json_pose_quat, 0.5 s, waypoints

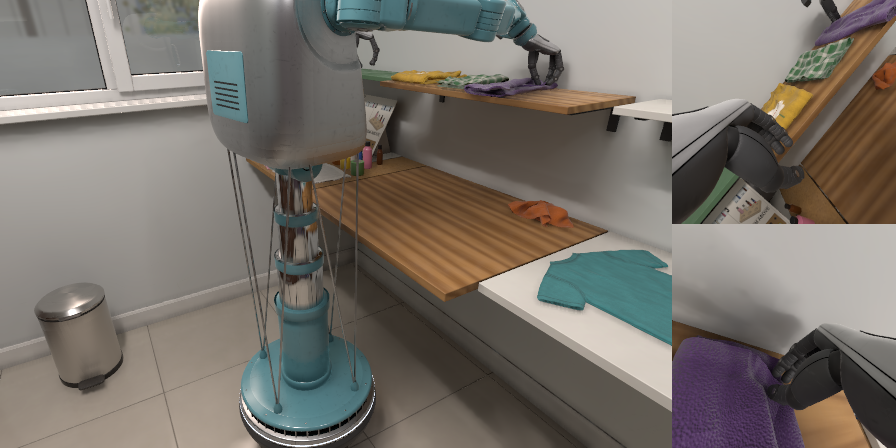R 696 -313 1185, 11 -9 -99, 74 -66 14, 12, tips 15 33 124, 21 59 126, 4 61 125. L 449 190 1233, 16 -7 -98, -90 41 -18, 29, tips 15 -25 124, 21 -69 125, 4 -69 125. Base. Camera -614 -935 1328, 57 71 -41, 77 -64 -2
{"right": {"position": [0.696, -0.313, 1.185], "rotation": [0.064, 0.910, 0.408, 0.030], "gripper": 0.012, "thumb": [0.015, 0.033, 0.124], "index": [0.021, 0.059, 0.126], "middle": [0.004, 0.061, 0.125]}, "left": {"position": [0.449, 0.190, 1.233], "rotation": [0.048, -0.538, 0.838, -0.075], "gripper": 0.029, "thumb": [0.015, -0.025, 0.124], "index": [0.021, -0.069, 0.125], "middle": [0.004, -0.069, 0.125]}, "base": [0.000, 0.000, 0.000]}

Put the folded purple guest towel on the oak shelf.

{"right": {"position": [0.691, -0.309, 1.186], "rotation": [0.064, 0.911, 0.407, 0.030], "gripper": 0.000, "thumb": [0.015, 0.041, 0.125], "index": [0.021, 0.047, 0.125], "middle": [0.004, 0.050, 0.126]}}
